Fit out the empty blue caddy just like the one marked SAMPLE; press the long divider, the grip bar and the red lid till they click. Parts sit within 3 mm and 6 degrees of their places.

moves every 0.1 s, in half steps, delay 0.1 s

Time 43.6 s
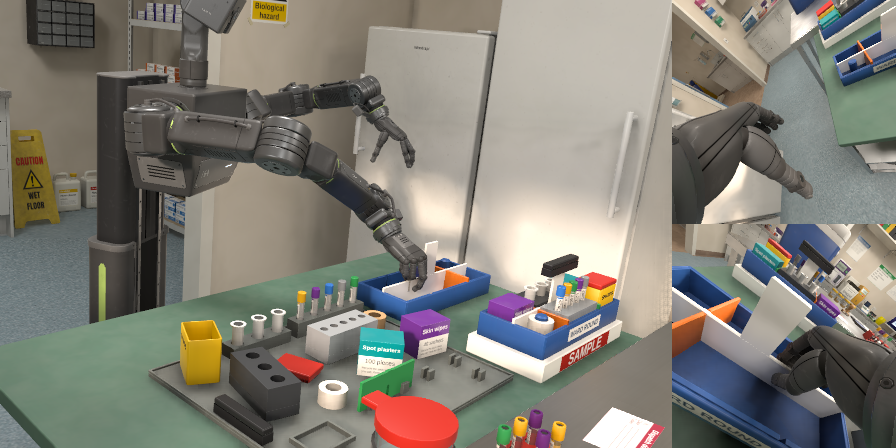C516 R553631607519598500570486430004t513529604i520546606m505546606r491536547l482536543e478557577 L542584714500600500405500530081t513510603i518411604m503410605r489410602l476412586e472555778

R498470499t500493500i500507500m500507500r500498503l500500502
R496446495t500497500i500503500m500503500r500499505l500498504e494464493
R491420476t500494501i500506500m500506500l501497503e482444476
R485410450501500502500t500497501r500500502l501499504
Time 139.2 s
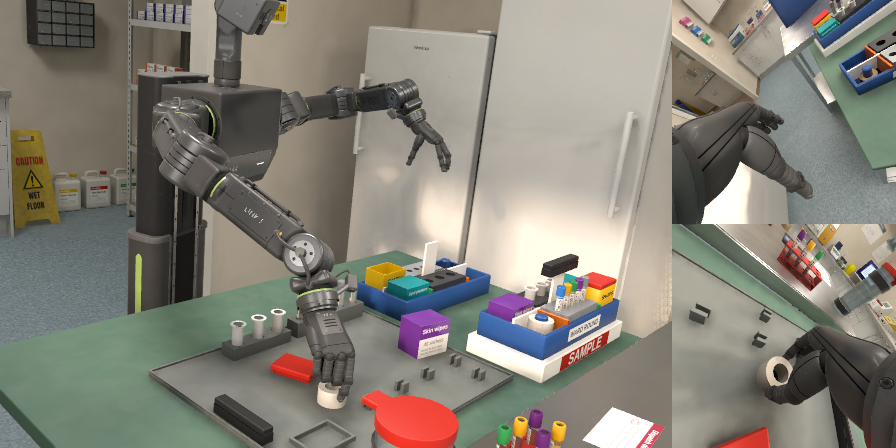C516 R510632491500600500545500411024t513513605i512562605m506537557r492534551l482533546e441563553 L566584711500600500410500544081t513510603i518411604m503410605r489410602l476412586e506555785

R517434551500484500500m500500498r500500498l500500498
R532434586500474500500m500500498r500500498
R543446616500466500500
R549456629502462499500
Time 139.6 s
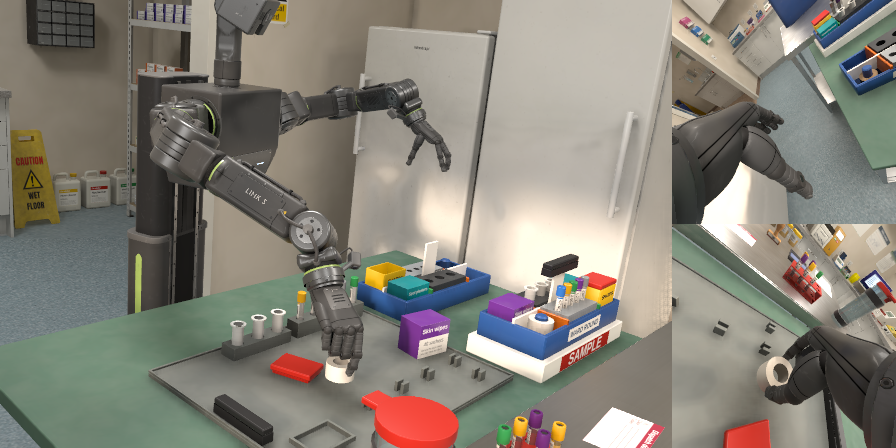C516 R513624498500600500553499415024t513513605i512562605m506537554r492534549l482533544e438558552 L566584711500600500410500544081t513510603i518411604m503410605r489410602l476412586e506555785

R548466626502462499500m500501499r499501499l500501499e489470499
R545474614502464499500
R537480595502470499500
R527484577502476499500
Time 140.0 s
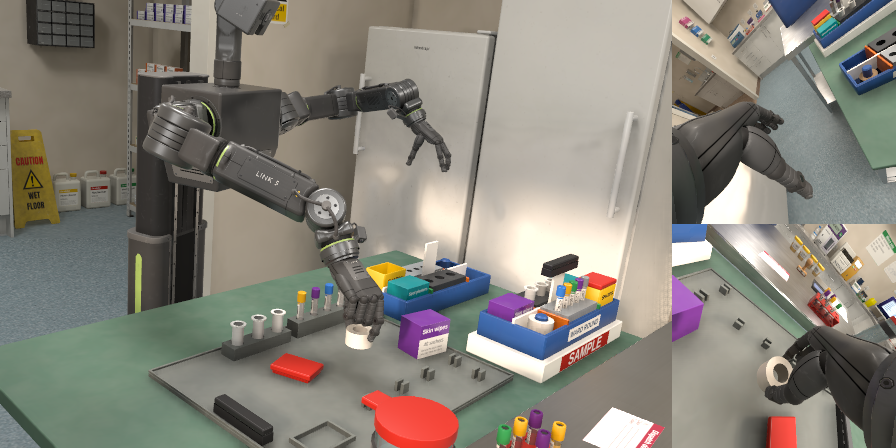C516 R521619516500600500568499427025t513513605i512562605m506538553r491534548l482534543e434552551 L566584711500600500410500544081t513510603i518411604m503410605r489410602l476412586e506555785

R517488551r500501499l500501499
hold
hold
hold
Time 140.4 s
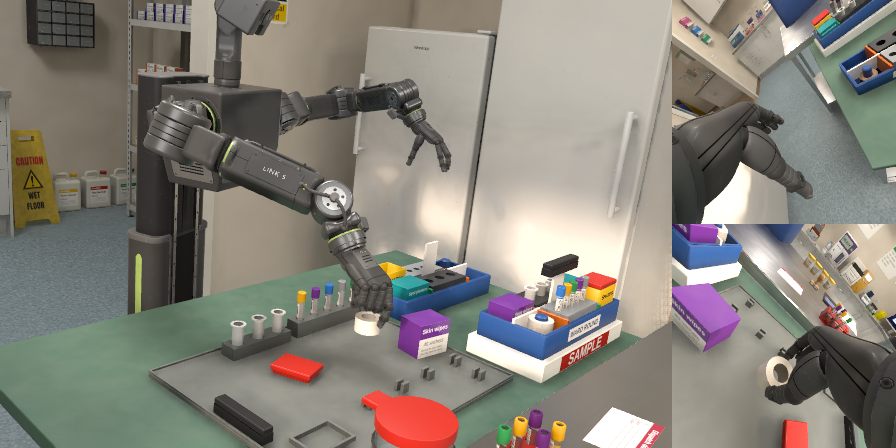C516 R524617524501600500574500432025t513513605i512562605m506538553r491535547l482535543e434551552 L566584712500600500410500544081t513510603i518411604m503410605r489410602l476412586e506555785

hold
hold
B500504498
B499514493
B499529484
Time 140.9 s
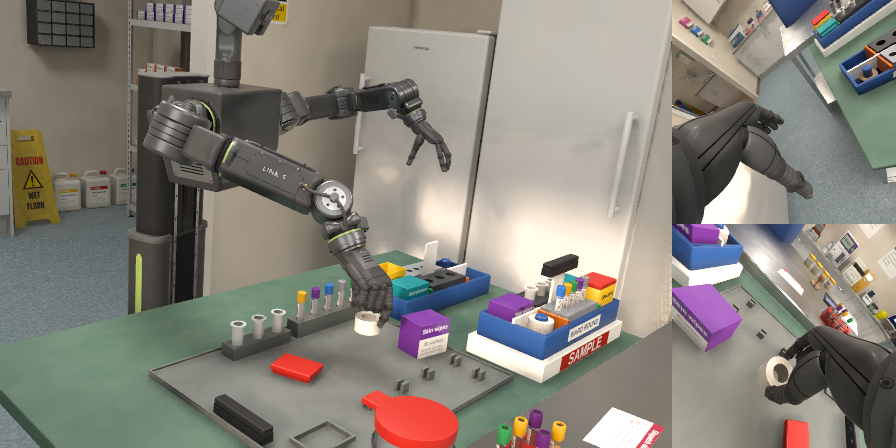C516 R523617525501600501574500432025t513513605i512562605m506538553r491535547l482535543e434551552 L566583711500600500410500544081t513510603i518411604m503410605r489410602l476412586e506555785

B498543477
B498553472
B498557470
B499555470
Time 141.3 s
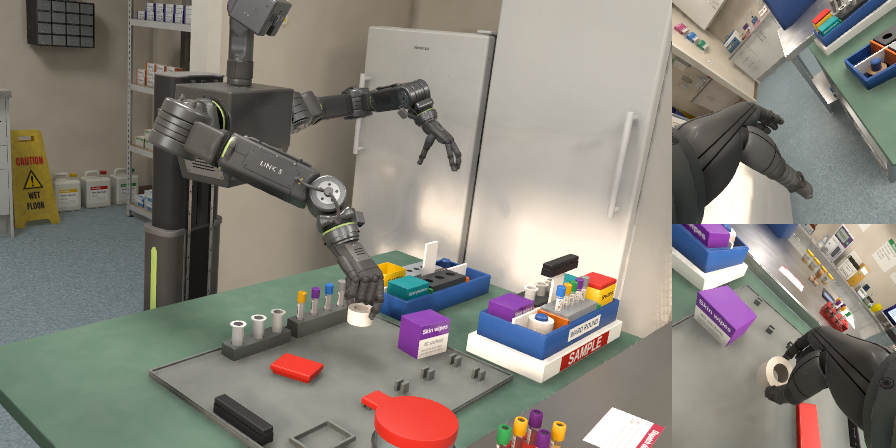C516 R520617535501600500569500428025t513513605i512562605m506538553r491535547l482535543e433551566 L576584719500600500413500550081t513510603i518411604m503410605r489410602l476412586e518556794

B499548474
R496502495500500500500 B499537480
B499523487
hold
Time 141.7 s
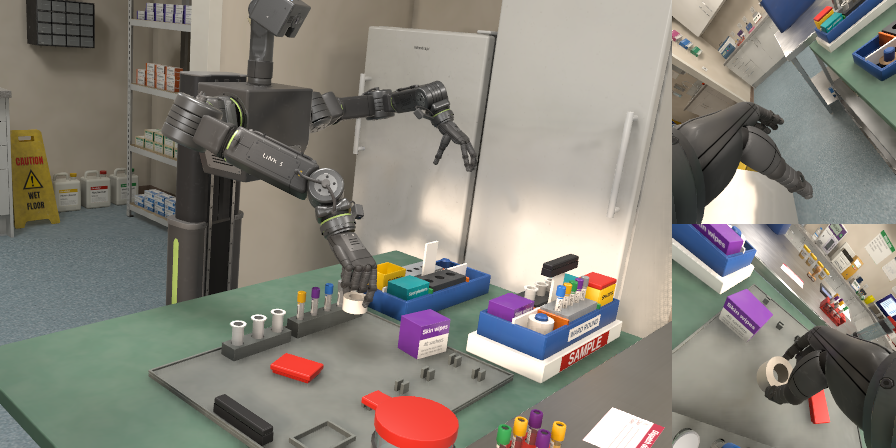C516 R519617546500600500564500423025t513513605i512562605m506538553r491535547l482535543e433551583 L586584725499600500417500556081t513510603i518411604m503410605r489410602l476412586e535555805

hold
R494502495
hold
hold
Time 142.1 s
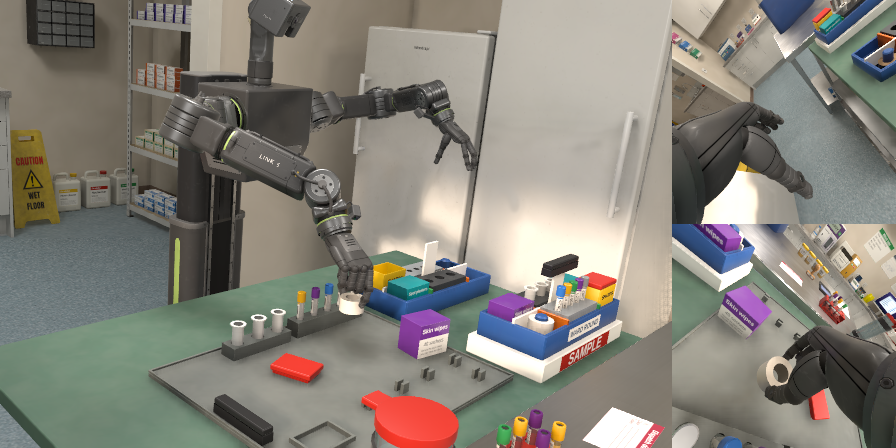C516 R517618545501600500563500423025t513513605i512562605m506538553r491535547l482535543e433551585 L586583724500600500417500556081t513510603i518411604m503410605r489410602l476412586e537555806

hold
hold
hold
hold
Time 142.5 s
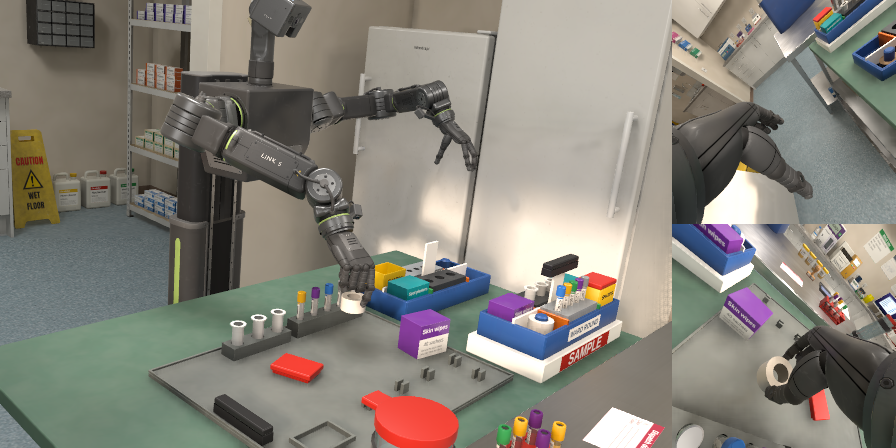C516 R518617546500600500563500423025t513513605i512562605m506538553r491535547l482535543e433551585 L586584725500600500417500556081t513510603i518411604m503410605r489410602l476412586e537555806

R506480513500496500500
R516462531500490500500
R535450562500480500500
R550452589500472500500
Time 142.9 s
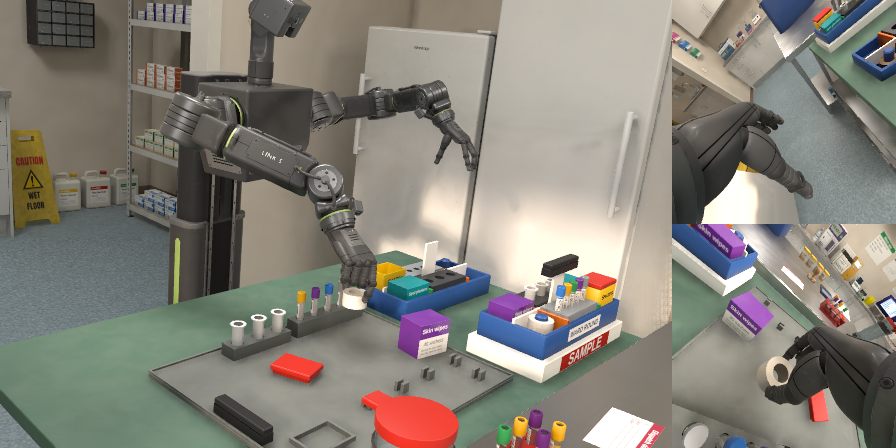C516 R519615548500600500565500424025t513513605i512562605m506538553r491535547l482535543e433550585 L586584725500600500417500556081t513510603i518411604m503410605r489410602l476412586e537555806

R564460610500464500500e527478507
R570468621500460500500e540474509
R573470626500458500500
R574472628500458500500
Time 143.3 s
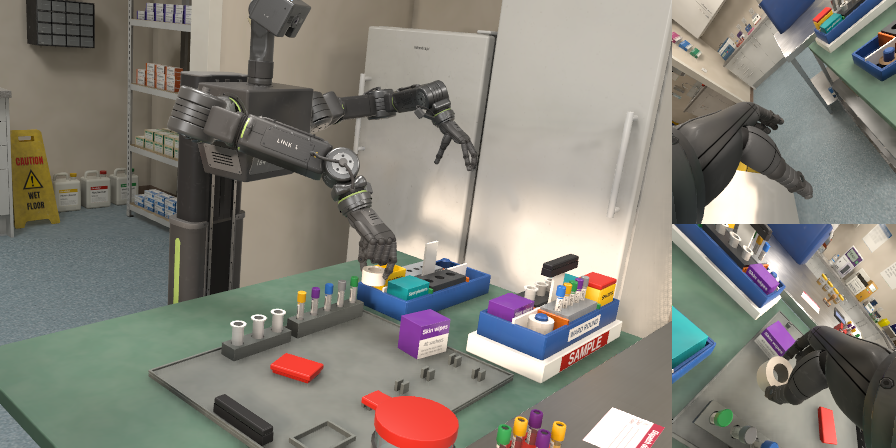C516 R530608566500600500580500440025t513513605i512562605m506538553r491535547l482535543e437546587 L586584725500600500417500556081t513510603i518411604m503410605r489410602l476412586e537555806

R574472628502458499500
R574472628502458499500
R573472626502458499500e569484521
R573472626500458500500e570482525
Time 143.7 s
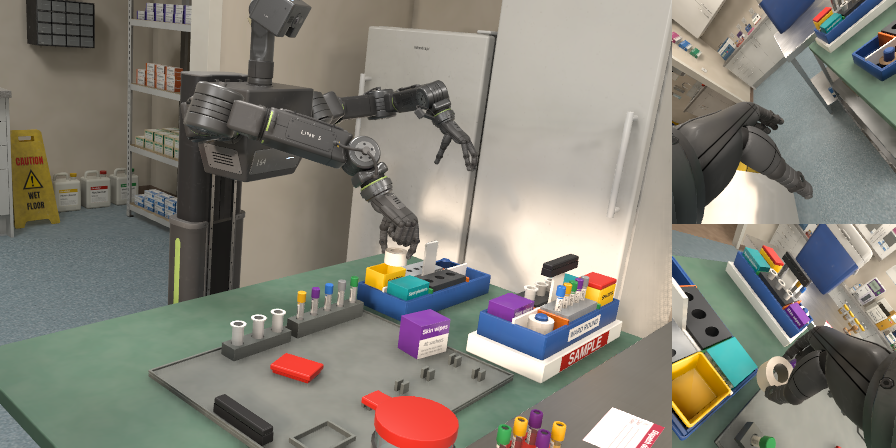C516 R541604586500600500591500458025t513513605i512562605m506538553r491535547l482535543e446544589 L586584725500600500417500556081t513510603i518411604m503410605r489410602l476412586e537555806

R572472629500458500500e576482530
R572470629500460500500e577486533
R572472629502460499500e578490537
R573472626502458499500e579494541
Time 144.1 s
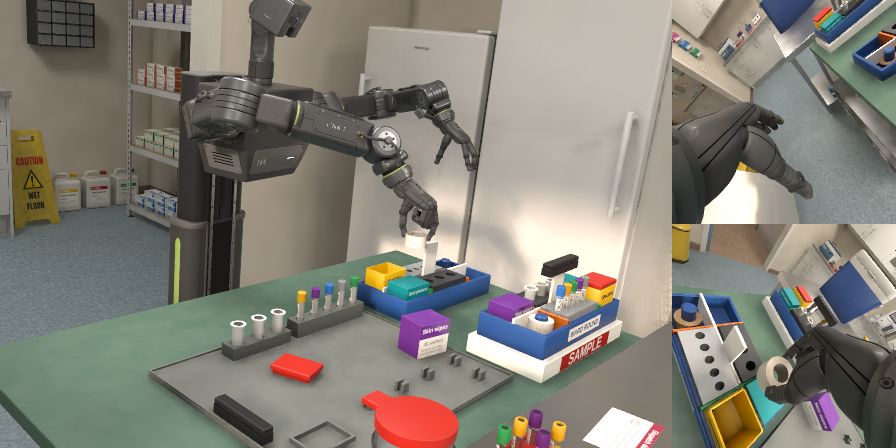C516 R553600605499600500598500479025t513513605i512562605m506538553r491535547l482535543e458541594 L586584725500600500417500556081t513510603i518411604m503410605r489410602l476412586e537555806

R573472626502458499500
R573474626501458498500
R571484627499458498500
R570498623499460498500t500513498r500501500e587522560
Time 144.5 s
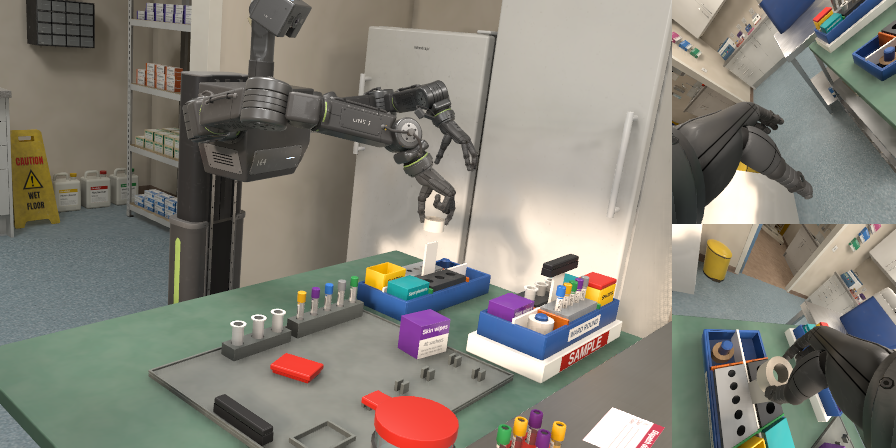C516 R564596625500600500600500501025t513513605i512562605m506538553r491535547l482535543e470541601 L586584725500600500417500556081t513510603i518411604m503410605r489410602l476412586e537555806

R559534606500466500500e575532555
R545568580502474499500e564546546
R526594551502484499500
R512600526
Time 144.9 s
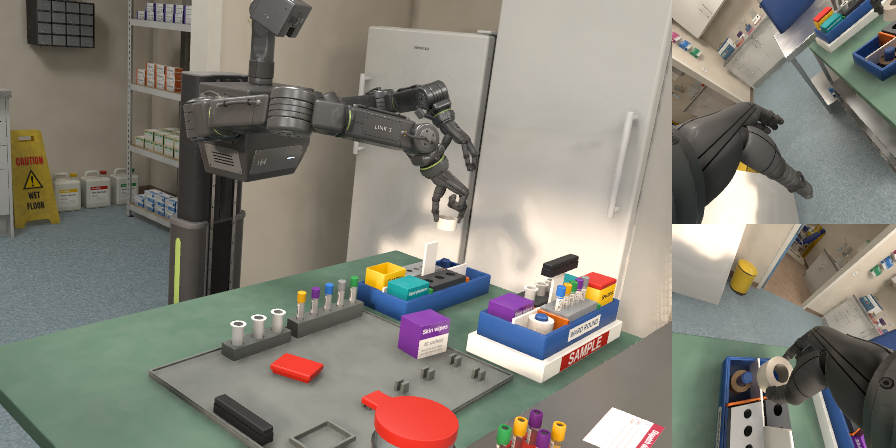C516 R572602638499600500599501516025t512513604i512562605m506538553r492536547l482535543e479545607 L586584725500600500417500556081t513510603i518411604m503410605r489410602l476412586e537555806

R503590510
R497574503499498498500
R496548501
hold
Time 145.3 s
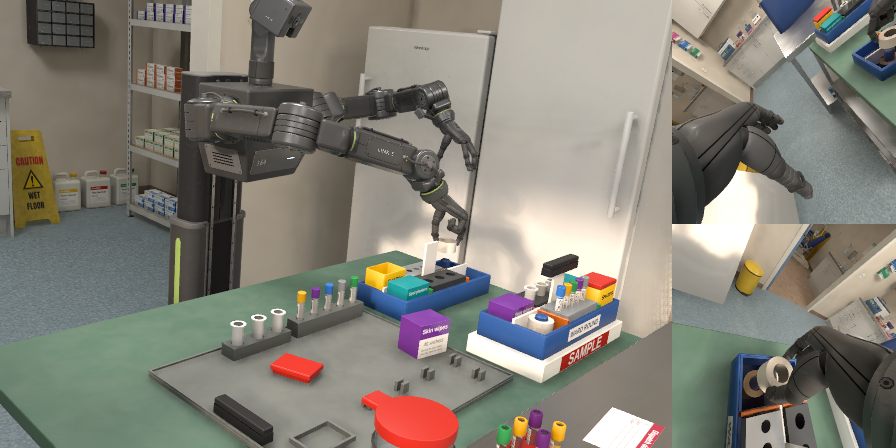C516 R573616640499600500598501519025t512513604i512562605m506538553r492536547l482535543e483554609 L586584725500600500417500556081t513510603i518411604m503410605r489410602l476412586e537555806

hold
hold
hold
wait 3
R495498497
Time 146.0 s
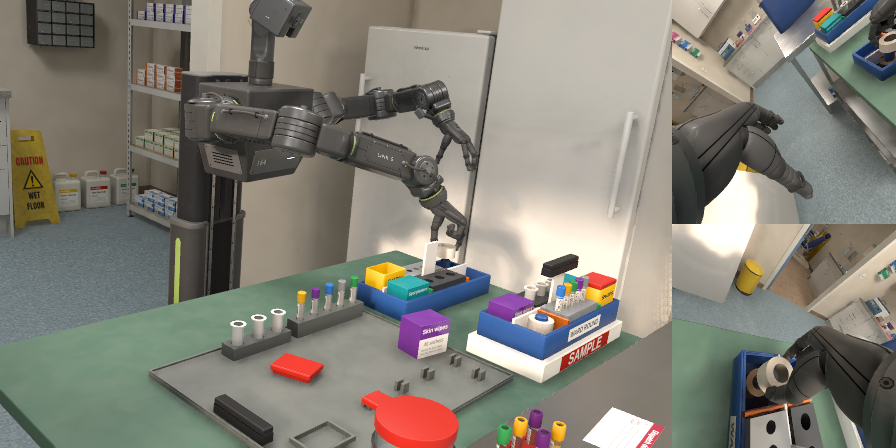C516 R574617640500600500598500519025t512513604i512562605m506538553r492536547l482535543e483554609 L586584725500600500417500556081t513510603i518411604m503410605r489410602l476412586e537555806

hold
hold
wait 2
R501504502
R503510503498502501500
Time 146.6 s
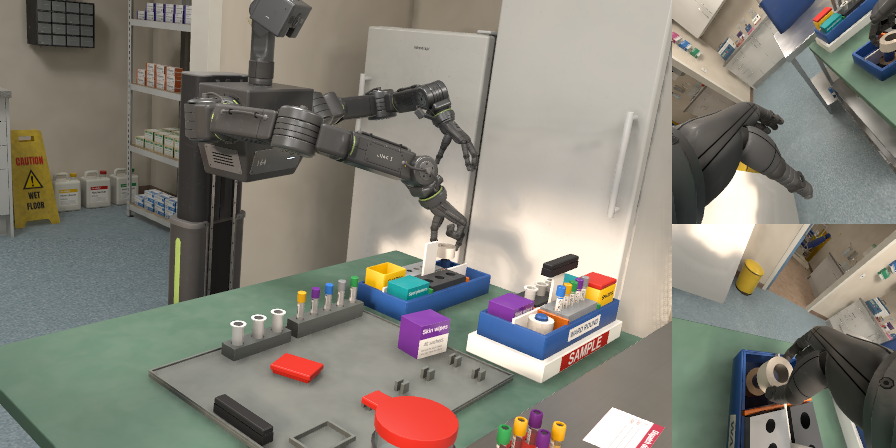C516 R573617640500600500598500519025t512513604i512562605m506538553r492536547l482535543e483554609 L586584725500600500417500556081t513510603i518411604m503410605r489410602l476412586e537555806

R503516503
R501522502
R498530501
R496536501e506518507
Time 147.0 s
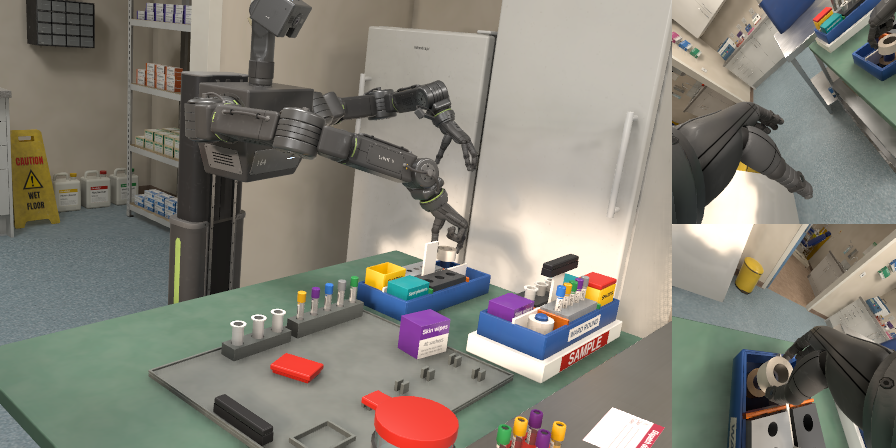C516 R574619640499600499598501518025t512513604i512562605m506538553r492536547l482535543e484556610 L586584725500600500417500556081t513510603i518411604m503410605r489410602l476412586e537555806

R496536499e506516507
R496532499t501510499i501491499
R498522499t500503500i500497500
R498514499t500499500i500501500
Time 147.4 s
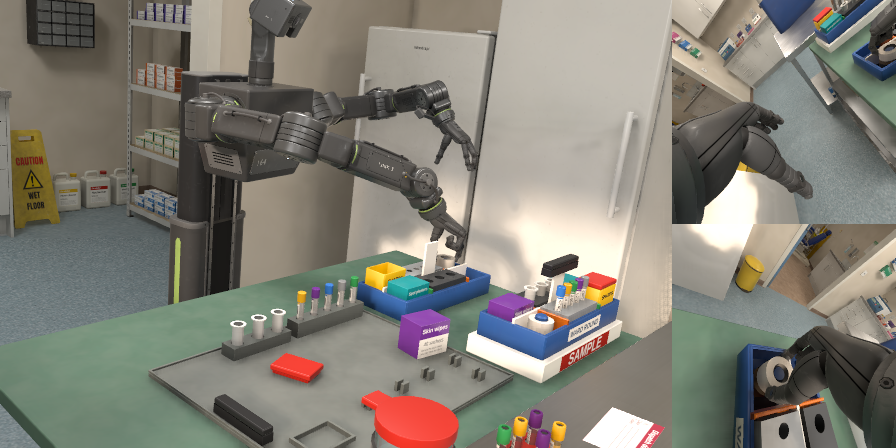C516 R574625640499600499598501518025t512513604i512563605m506538553r492536547l482535543e484558611 L586584725500600500417500556081t513510603i518411604m503410605r489410602l476412586e537555806

Rt500499500i500501500
Rt500498500i500501500
Rt500498500i500502500
Rt500495500i500506500m500500501r500499501l500500501
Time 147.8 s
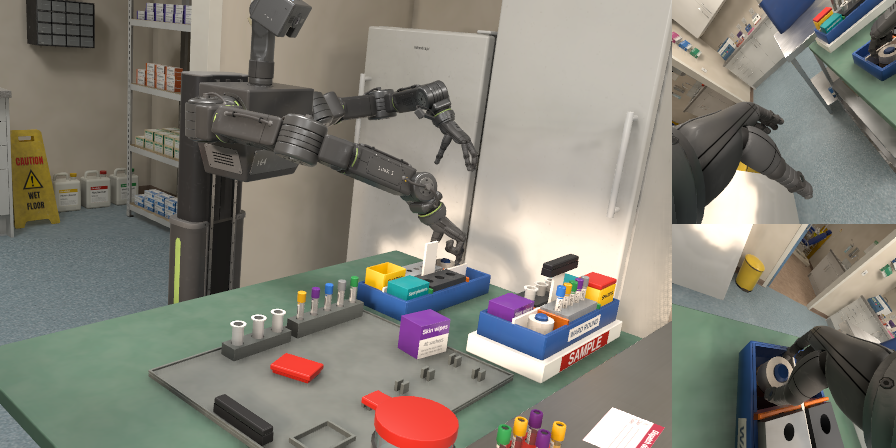C516 R574627640499600499598501518028t512510605i512565605m506538553r492536547l482535543e485559611 L586584725500600500417500556081t513510603i518411604m503410605r489410602l476412586e537555806

Rt500497500m500499504r500499504
Rt501499500m500500505r500499503l500499503
Ri501501500m500500505r500499505l501498505
Rm500500505r500499504
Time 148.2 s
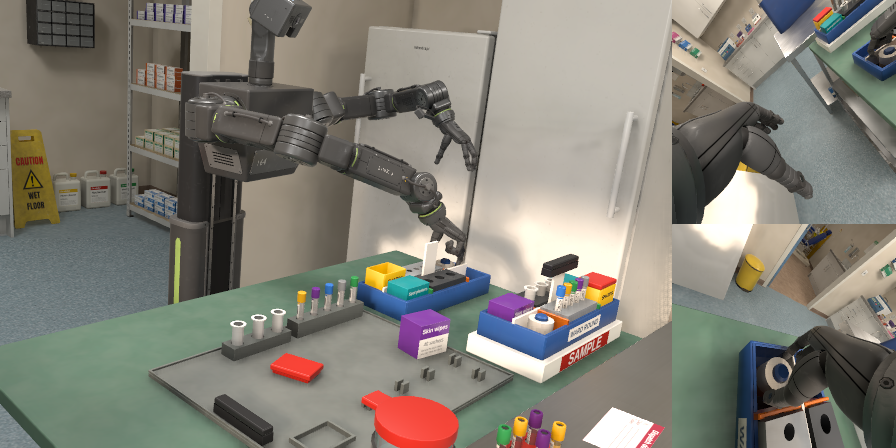C516 R574627640499600499598501518034t512507605i512570605m506537557r492535550l481535544e485559611 L586584725500600500417500556081t513510603i518411604m503410605r489410602l476412586e537555806

R496494501t500503500i500497500m500499504r500499504l501499504
R496470501t500505500i500495500
R496440501i500496500
R498404499t500505500i500496500
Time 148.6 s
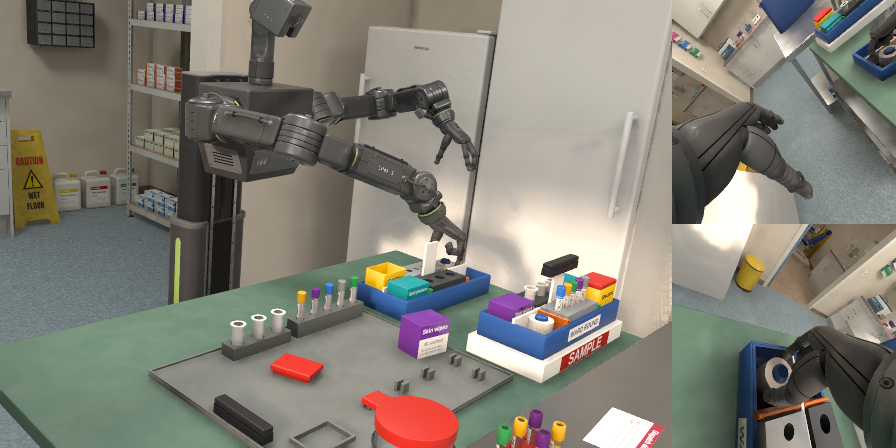C516 R574625640499600499598501518028t513511605i512567605m506536562r492534555l482533549e484557611 L586584725500600500417500556081t513510603i518411604m503410605r489410602l476412586e537555806

R493378496t500501500i500499500e483436491
R477368480500504500500
R458378458500506500500
R434412432500512500500
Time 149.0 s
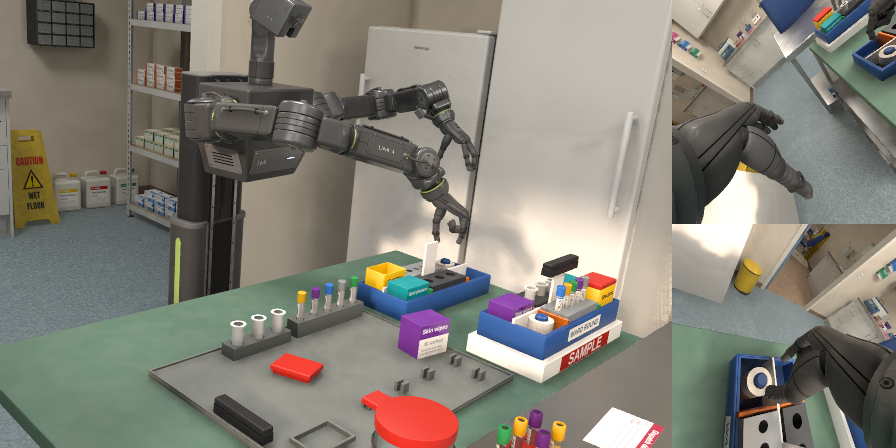C516 R573608639500600499599501517025t513513605i513565605m506536562r492534555l482533550e480547608 L586584725500600500417500556081t513510603i518411604m503410605r489410602l476412586e537555806

R414452409502514499500e414468436
R402486396502518499500e400480432
R395506387502518499500
R393516388501520502500
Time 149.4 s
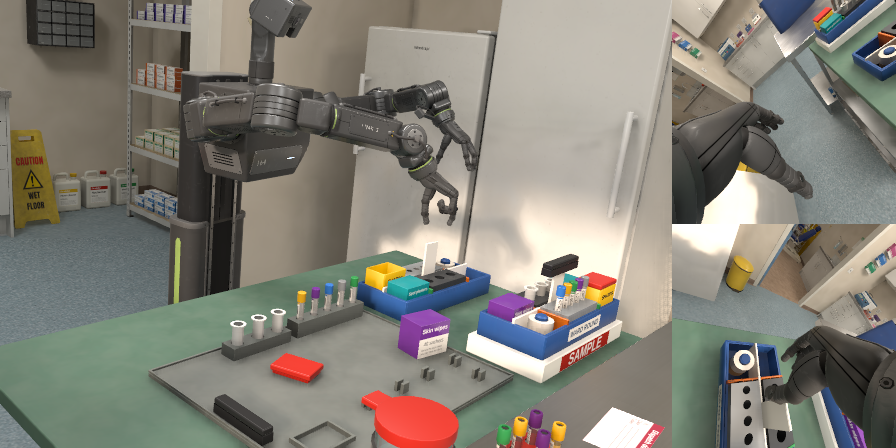C516 R561600626500600499600500510026t513513605i513565605m506536562r492534555l482533550e466543598 L586584725500600500417500556081t513510603i518411604m503410605r489410602l476412586e537555806

R393522388501520502500
R393524388501520502500e392516453
R393524386500518500500e390518460
R393522386500518500500e390514468
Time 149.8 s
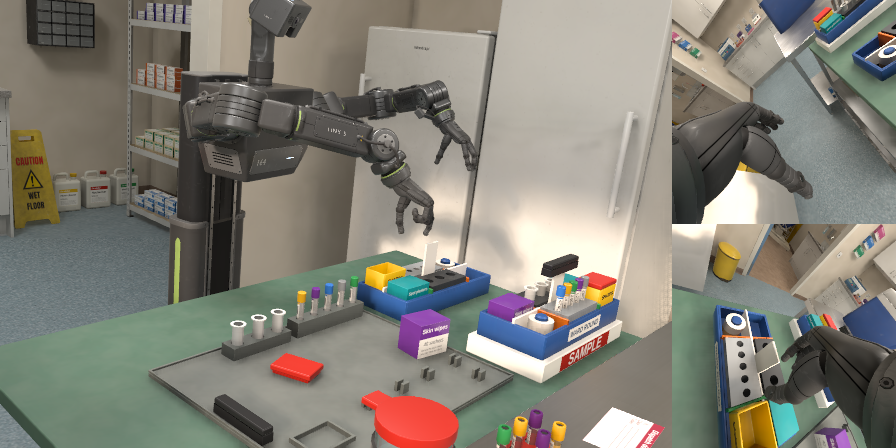C516 R548602611500600500600500501026t513513605i513565605m506536562r492534555l482533550e453544591 L586584725500600500417500556081t513510603i518411604m503410605r489410602l476412586e537555806

R393522388500518500500
R393522388500520500500
R396522389500520500500
R396522389501520502500
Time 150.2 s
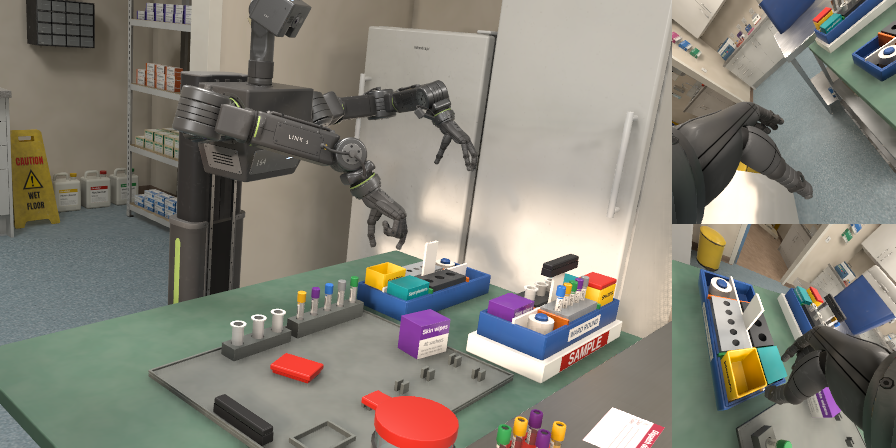C516 R532606593501600500600499491026t513513605i513565605m506536562r492534555l482533550e435547586 L586584725500600500417500556081t513510603i518411604m503410605r489410602l476412586e537555806

R395522387501518502500
R395520387501518502500e411522504
R393522388500518500500e421518507
R396520389500520500500e424518510
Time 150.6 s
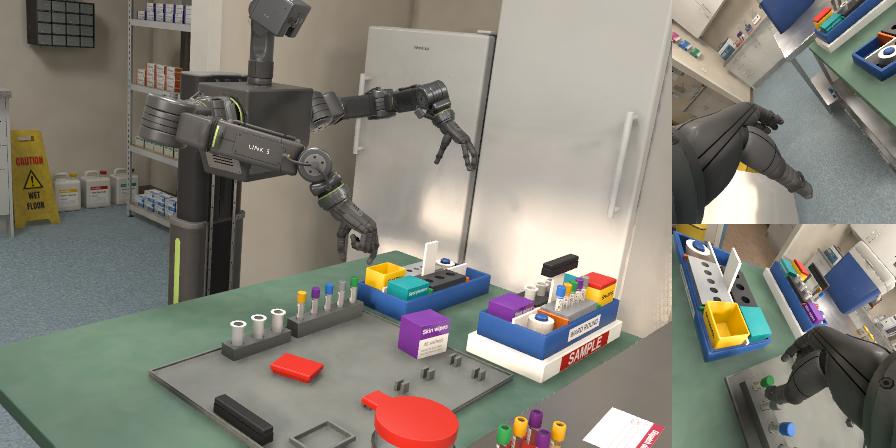C516 R517609576500600500598500481026t513513605i513565605m506536562r492534555l482533550e420551585 L586584725500600500417500556081t513510603i518411604m503410605r489410602l476412586e537555806

R396520389498520501500
R396520391498520501500
R399520394498518501500
R406520403500516500500
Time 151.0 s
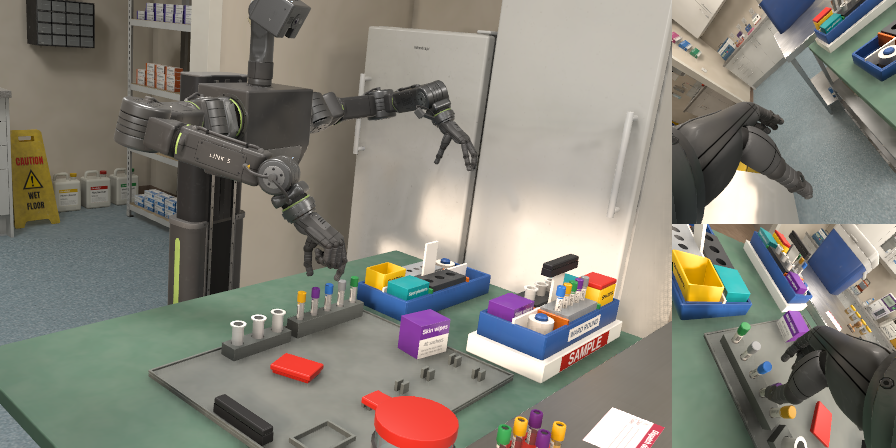C516 R501613559500600500596500471026t513513605i513565605m506536562r492534555l482533550e409555587 L586584725500600500417500556081t513510603i518411604m503410605r489410602l476412586e537556806

R417516412500514500500
R431514429500512500500
R447510443498510501500
R464506465498508501500
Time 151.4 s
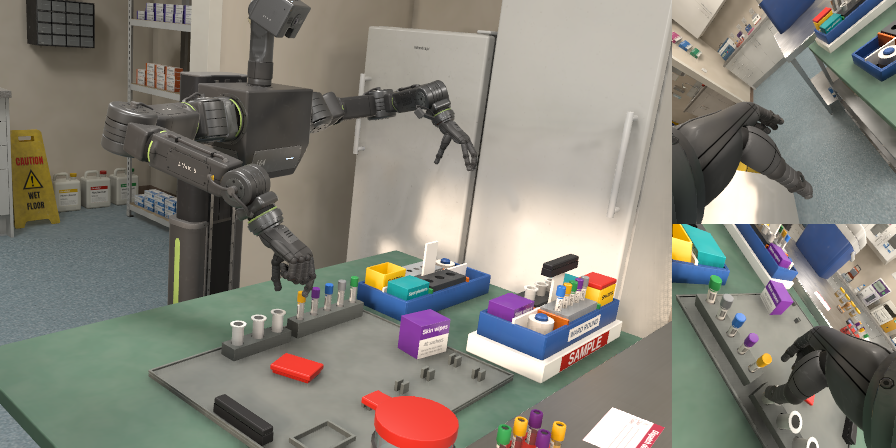C516 R488616544501600501593500464026t513513605i513565605m506536562r492534555l482533550e403558588 L586584725500600500417500556081t513510603i518411604m503410605r489410602l476412586e537556806

R480502481
hold
hold
hold
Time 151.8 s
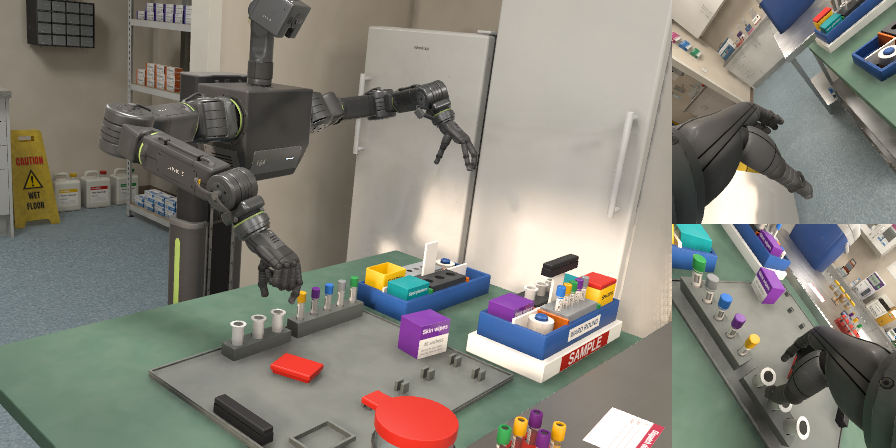C516 R484617539500600500592500460026t513513605i513565605m506536562r492534555l482533550e402558589 L586584725500600500417500556081t513510603i518411604m503410605r489410602l476412586e537556806

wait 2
R501498502
R501498504
hold
R501498504
hold
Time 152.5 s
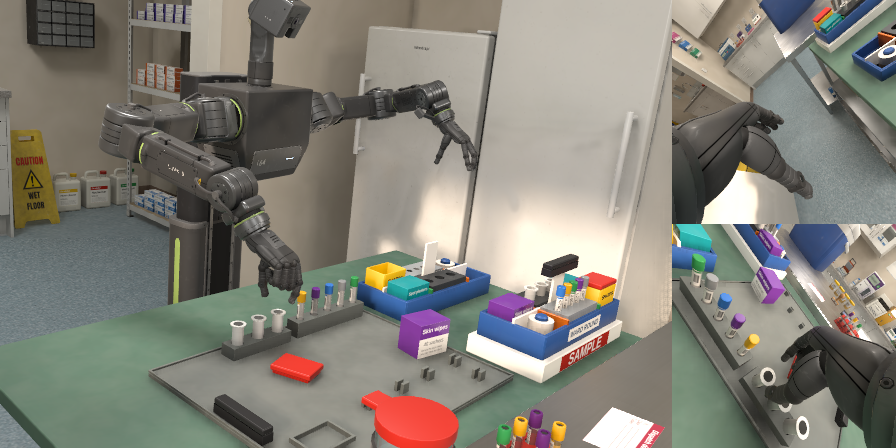C516 R484616540500600500592500460026t513513605i513565605m506536562r492534555l482533550e402558589 L586584725500600500417500556081t513510603i518411604m503410605r489410602l476412586e537556806

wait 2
R500516500
R499534498500498500500
R499548498e519504494
R498550499t500503500i500497500e517502495
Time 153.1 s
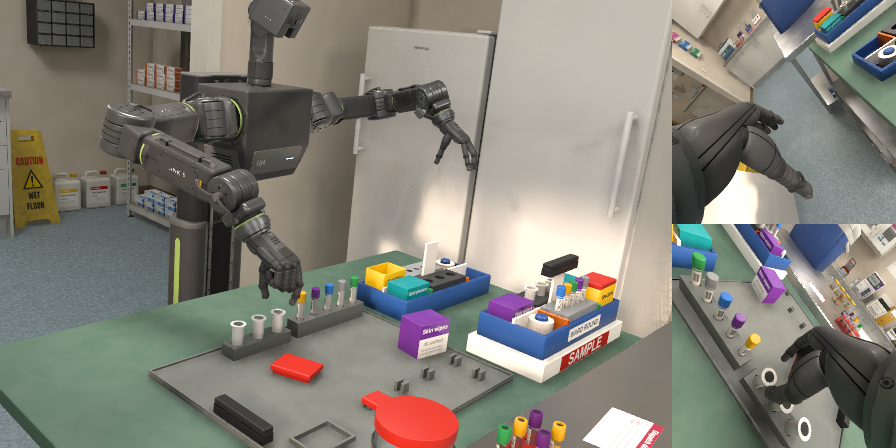C516 R484618540500600500592500461026t513513605i513565605m506536562r492534555l482533550e402558588 L586584725500600500417500556081t513510603i518411604m503410605r489410602l476412586e537556806

R498542501t500505500i500495500
R499532502500500500500i500495500
R499518502t500505500i500494500
Rt500505500i500494500
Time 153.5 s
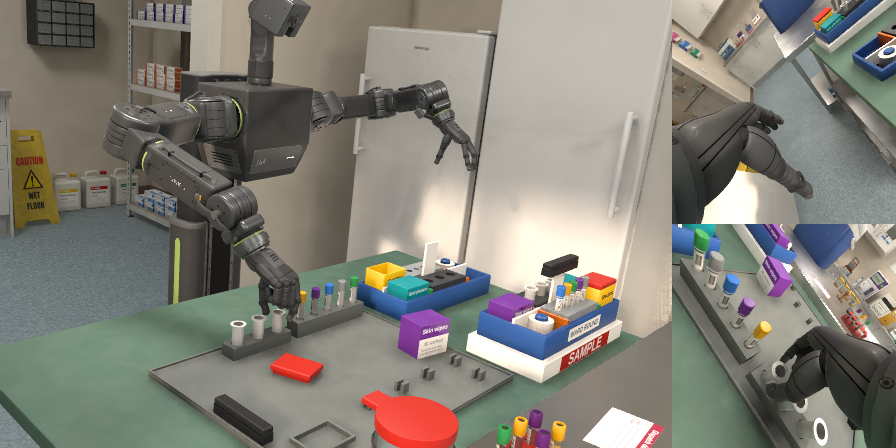C516 R484625539500600500592500461020t513516605i513561605m506536562r492534555l482533550e404559588 L586584725500600500417500556081t513510603i518411604m503410605r489410602l476412586e537555806

Rt500505500i500494500
Rt500505500i500494500
Rt500505500i501494500
Rt500505500i501494500
